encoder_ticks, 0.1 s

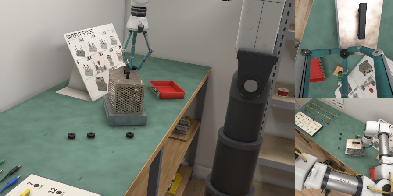R joints 49 69 -60 100 -106 84 -150, 455 -358 175, 0 0 -100, 100 -3 0, 25, tips 0 -19 197, 16 8 198, -16 13 198. Torso joints 541. Base. Camera 8 906 560, 27 -89 -36, -94 -32 9
2610,2828,1366,3183,847,3004,338,25,0,-19,197,16,8,198,-16,13,198,541,0,0,2048

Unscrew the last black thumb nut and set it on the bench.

2610,2827,1366,3183,847,3005,339,27,0,-19,197,18,8,197,-17,14,199,541,0,0,2048
